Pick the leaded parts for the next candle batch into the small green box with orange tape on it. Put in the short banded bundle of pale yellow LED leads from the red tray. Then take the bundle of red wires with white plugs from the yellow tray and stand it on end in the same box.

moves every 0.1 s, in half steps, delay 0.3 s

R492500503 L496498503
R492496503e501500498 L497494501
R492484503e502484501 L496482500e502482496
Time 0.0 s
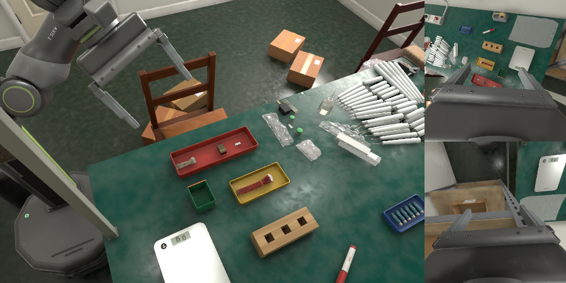C556 R407607235500600500590500543110e350579273 L480585326557578475430531436110e439566408

R493468506e502472501 L495466502e502468496
R491456505e501468494 L495454502e499456497
R491446505e501464494 L496444503e494446495
R492448503e500460496 L497444501e494446495
R494452504e501460498 L497448501e495450496
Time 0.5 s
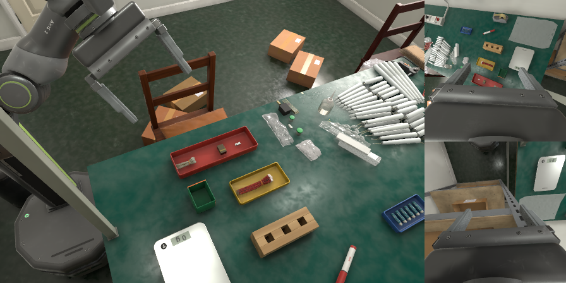C556 R407599235500600500590500543110e350573272 L480576326557578475430531436110e438559408

R494458504e501462498 L497456501e504458497
R494458504e501462498 L497456501e504458497
R494460504e501462498 L496458503e504460497
R494466504e502460501 L495464502e513468500
R492482503e503472504 L495480502e514482498
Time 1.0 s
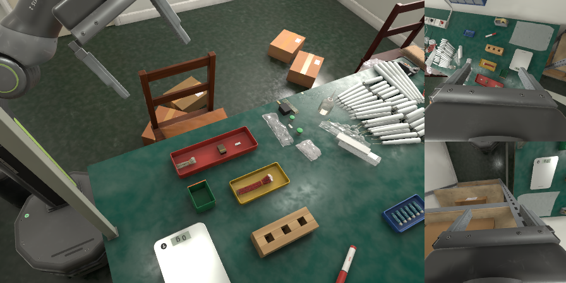C556 R407586235500600500590500543110e349560272 L481563326557578475430531436110e437546408

hold
hold
L497496501
hold
R491498505
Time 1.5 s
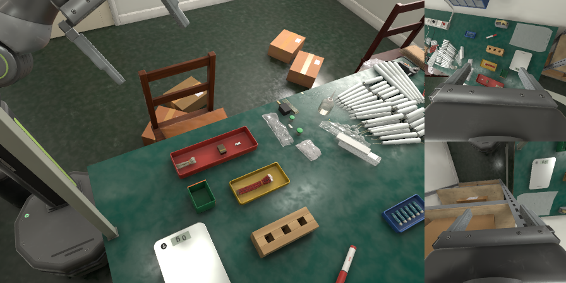C556 R408583235499600500590500543110e350554273 L480560326557578475430531436110e439541408

L494504493499504502460
L494514480496512503460
L490530456492524507460
L484550426487536514500
L477560408483544518500
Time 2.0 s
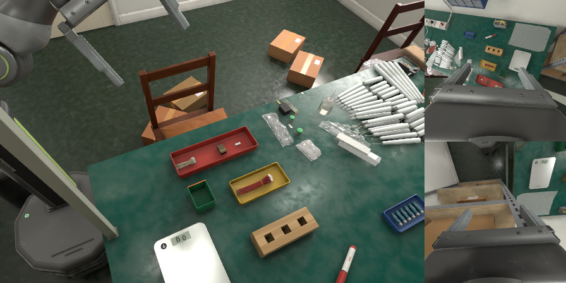C556 R407582235500600500590500543110e350555272 L480561324555579472427529438110e440542407

L469562402475550519460
L460558402470550521460
Re500498504 L455554406466546522464
L455544413459540521500
L457536418452536522500e553588481
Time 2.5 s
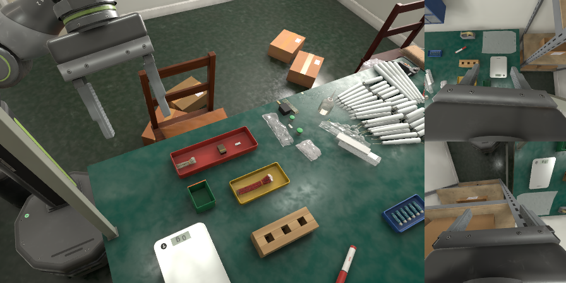C556 R408582235500600500590500543110e350555272 L474577299523577441405506470057e452552402

L464528426450528521500e528554487
L475520440450518521500e517542492
L486512454449508520500e527572495
L503510466446498521500e528596497
Re500498504 L522514477445488523500
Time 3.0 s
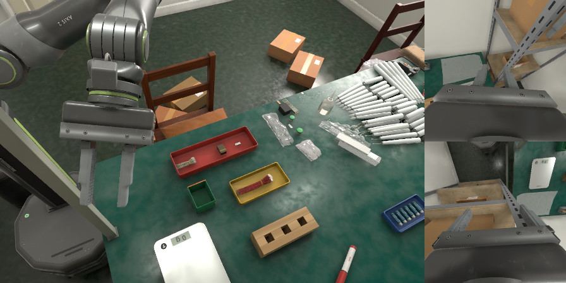C556 R408582235500600500590500543110e350554272 L464587276488542410402479504036e462568398

L542520491450476523500
L553524505455468521500
L559532516466464517500
L564542528473458516500
L572558540481452518500
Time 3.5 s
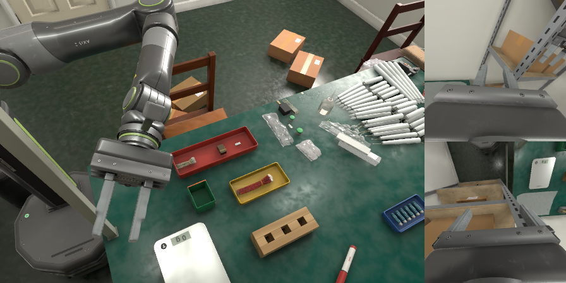C556 R408582235500600500590500543110e350554273 L473592271500498400407463501036e467595399

L575572552486448520500
L571580562493448519500
L561586568499450517500
L550590572505452518500
L542592575509454518500
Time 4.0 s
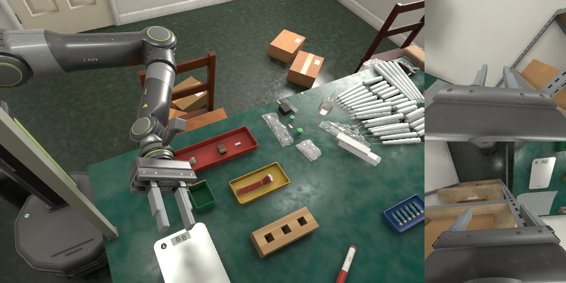C556 R408582235500600500590500543110e350554272 L495613284549487414424444466036e462616404

L533594577514456518500
L522596581516458518500
L510596582518462519500
L503596583521464521500
L495594586523464522500
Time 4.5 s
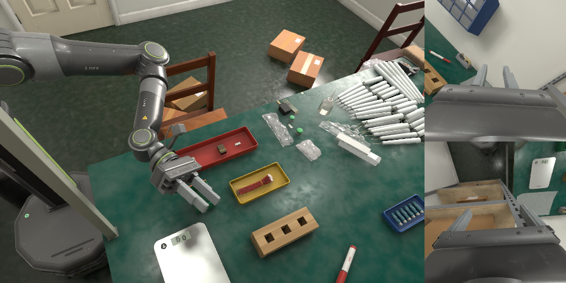C556 R408582235500600500590500543110e350554272 L504637303579504438453440436036e453632409

L486592586523466522500
L477590588525468523500
L469588589527470523500
L460584590528472524500
L452580588530474525500
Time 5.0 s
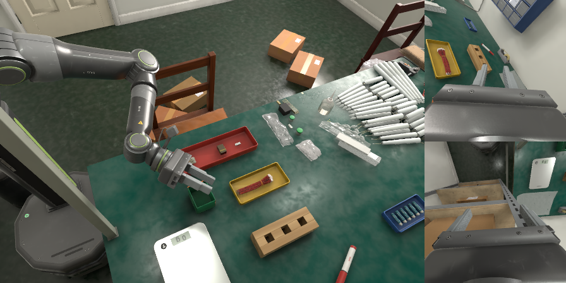C556 R408582235500600500590500543110e350555272 L502664326590532471489451414036e443642415

L446576587531476528500
L439572589530476530500
L434564584529478529500
L433556577528482526500
L449540558521486521500
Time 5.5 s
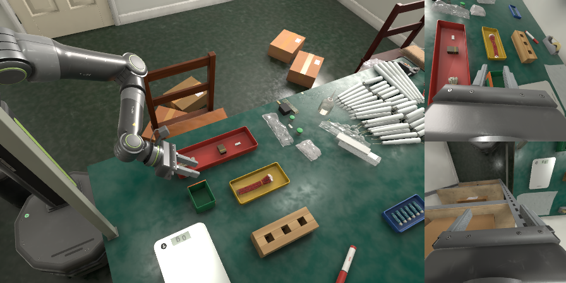C556 R407582235500600500590500543110e350555272 L489687351582557505521479404036e431649420

L468524536512490512500
L483510517506496505500
L492502507
hold
hold
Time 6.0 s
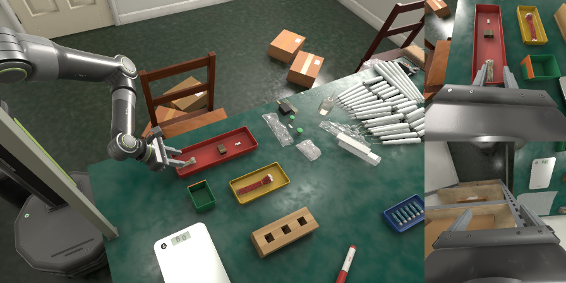C556 R407582235500600500590500543110e350555272 L478697364570567524533500406036e423653422

hold
hold
hold
L497496501
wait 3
L499504502499498502500
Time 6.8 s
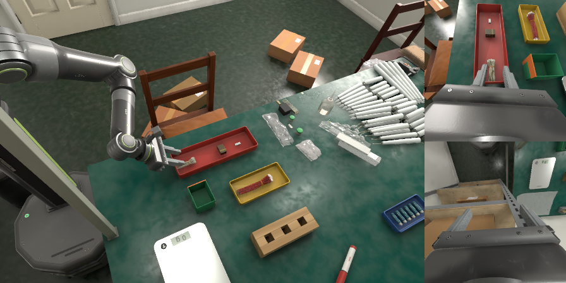C556 R407582235500600500590500543110e350555272 L477697365570567524533500406036e423653423

L502512505499496502500
L507526510500492500500
L509536513500490500500
L511540514500490500500
L512538512500490500500
L509530509
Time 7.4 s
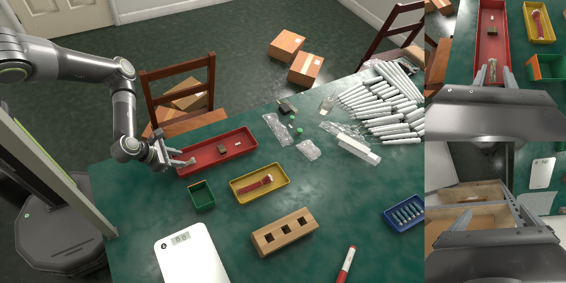C556 R407582235500600500590500543110e350555272 L480704367568568528539500408036e422655421

L504522506500498500500
L500512504
L499504502
L500500500
hold
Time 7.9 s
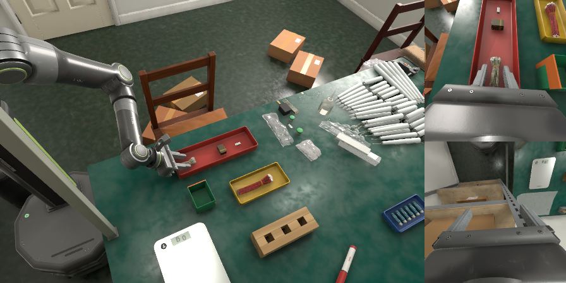C556 R407582235500600500590500543110e350555272 L482710369566568531542500409036e420659419

hold
L497498501500500500464
hold
hold
hold
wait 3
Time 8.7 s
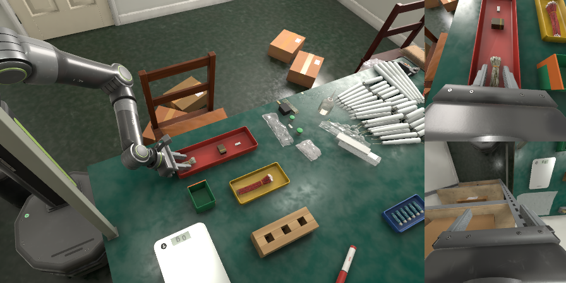C556 R407582235500600500590500543110e350555272 L482711369566568531542500409020e420659419

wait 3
L499486502
L499472502
L502454501497500501500
L505440498494498504500
L508438488484496510500
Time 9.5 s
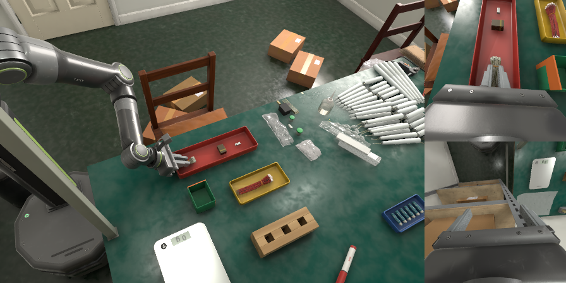C556 R407582235500600500590500543110e350555272 L482708369566568531542500409012e422657420

L508446477473496516500
L511458463463494523500
L511466452458494529500
L514472442454494532500
L514478436453492531500
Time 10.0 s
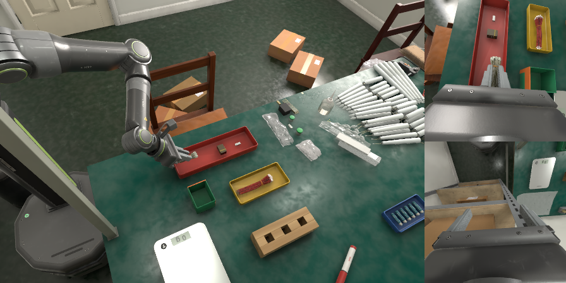C556 R408582235500600500590500543110e350555272 L485694364557580518546488412012e443630424

L518482429453492531500
L522484424453492531500
L525488423454492527500
L525492428458494524500
L519494445467496518500
